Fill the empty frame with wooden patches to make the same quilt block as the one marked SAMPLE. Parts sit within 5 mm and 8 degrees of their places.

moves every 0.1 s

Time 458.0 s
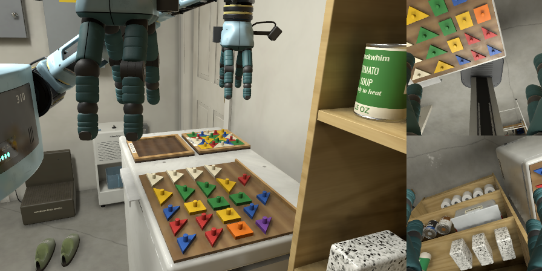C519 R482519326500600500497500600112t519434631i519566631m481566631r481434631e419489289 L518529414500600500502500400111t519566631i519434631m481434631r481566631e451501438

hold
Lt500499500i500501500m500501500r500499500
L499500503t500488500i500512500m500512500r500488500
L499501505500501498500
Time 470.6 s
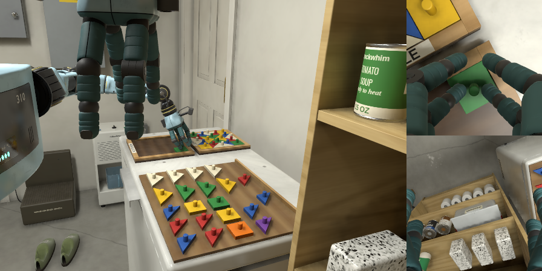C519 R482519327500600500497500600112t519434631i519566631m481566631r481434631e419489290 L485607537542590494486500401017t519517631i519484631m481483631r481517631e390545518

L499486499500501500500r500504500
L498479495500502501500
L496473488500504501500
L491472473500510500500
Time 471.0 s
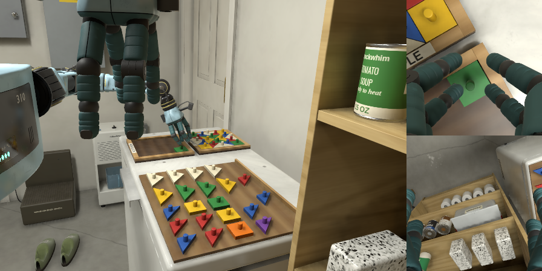C519 R482519327500600500497500600112t519434631i519566631m481566631r481434631e419489290 L485602535542591493484500401022t519519631i519480631m481480631r481520631e389545518

L486473457500516500500
L480478439500523500500
L475483425500528500500e481511496
L472489416499532500500
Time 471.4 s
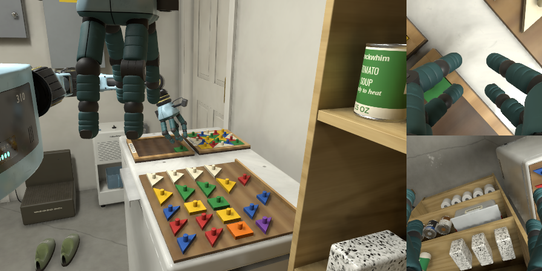C519 R482519327500600500497500600112t519434631i519566631m481566631r481434631e419489290 L480594515539591484460501408023t519519631i519480631m481480631r481520631e383547517

L471495411499534500500
L470501410499534500500
L470506411499534501500e501502500
L472510420499531501500
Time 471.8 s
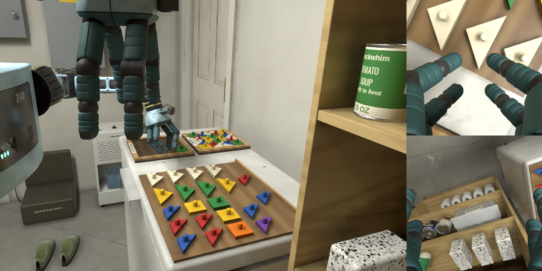C519 R482519326500600500497500600112t519434631i519566631m481566631r481434631e419489290 L472595486530591471430501429023t519519631i519480631m481480631r481520631e379548516

L475513431498527501500
L481513448498520500500
L486512464498514500500
L491508479499508500500
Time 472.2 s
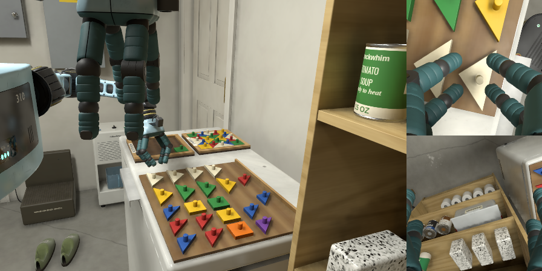C519 R482519326500600500497500600112t519434631i519566631m481566631r481434631e419489290 L467599470523591465416500446023t519519631i519480631m481480631r481520631e382547517

hold
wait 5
L499500500
hold
hold
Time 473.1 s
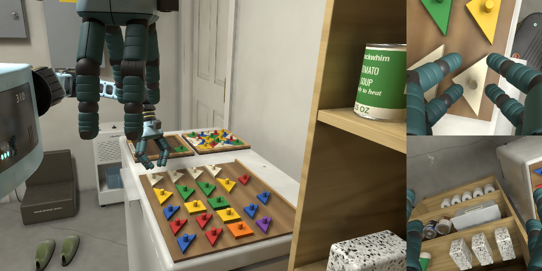C519 R482519326500600500497500600112t519434631i519566631m481566631r481434631e419489290 L466600468522591464415500448023t519519631i519480631m481480631r481520631e383547517

L500508501
L500516501
L500522501
L499522500
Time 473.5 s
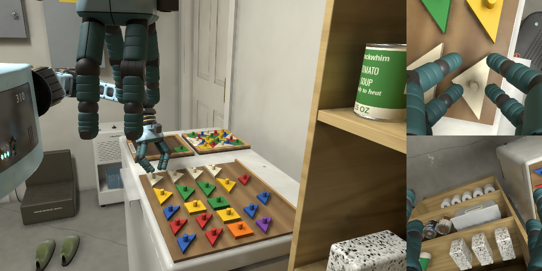C519 R482519326500600500497500600112t519434631i519566631m481566631r481434631e419489290 L466604469522591464415500448023t519519631i519480631m481480631r481520631e383546517

L499515500
hold
hold
Lt500495500i500506500m500504501r500495500
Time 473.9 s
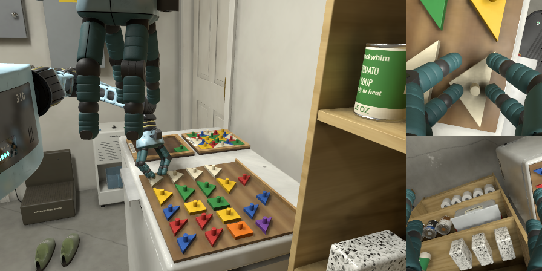C519 R482519326500600500497500600112t519434631i519566631m481566631r481434631e419489290 L466608469522591464415500448023t519519631i519480631m481480631r481520631e384546517

hold
Lt500495500i500506500m500505500r500495500
Lt500495500i500506500m500506500r500495500
Lt500495500i500506500m500506500r500495500
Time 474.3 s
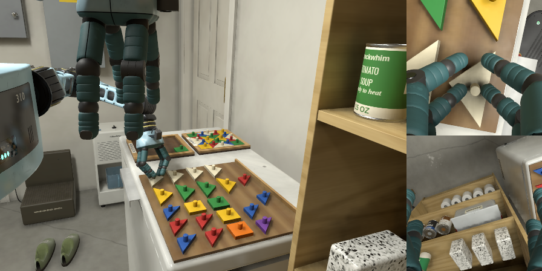C519 R482519326500600500497500600112t519434631i519566631m481566631r481434631e419489290 L466608469522591464415500448010t519513631i519487631m481485631r481514631e384546517

Lt500495500i500506500m500506500r500495500
Lt500495500i500506500m500501500r500499500
Lt500495500i500506500
L499499499t500498499i500503498m500505498r500495498
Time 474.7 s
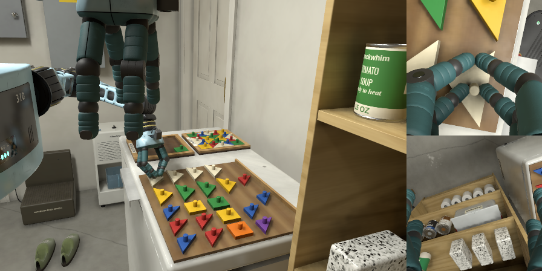C519 R482519326500600500497500600112t519434631i519566631m481566631r481434631e419489290 L466608469522591464415500448000t519507631i519493632m481487632r481513632e384546517

L499493499t500497498i500506497m500510497r500491497
L499486499t500498498i500504497m500508497r500493497
L499480500
L498478500
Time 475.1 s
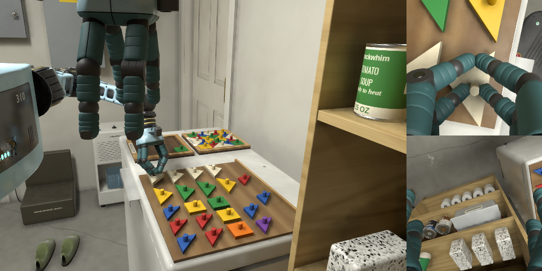C519 R482519326500600500497500600112t519434631i519566631m481566631r481434631e419489290 L466605469522591464415500448000t519507631i519494631m481488632r481512631e383546517

L499482499
Lr500493498
hold
L499498500
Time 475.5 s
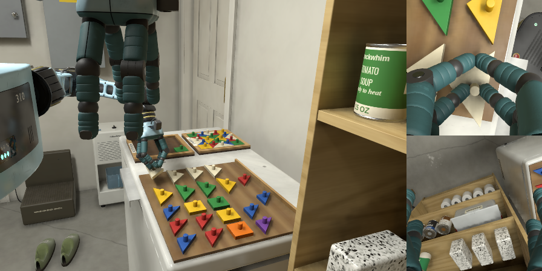C519 R482519326500600500497500600112t519434631i519566631m481566631r481434631e419489290 L466600469522591464415500448000t519507630i519494630m481489631r481513631e383546517

hold
hold
hold
L500492502500497500500
L501486507500493500500
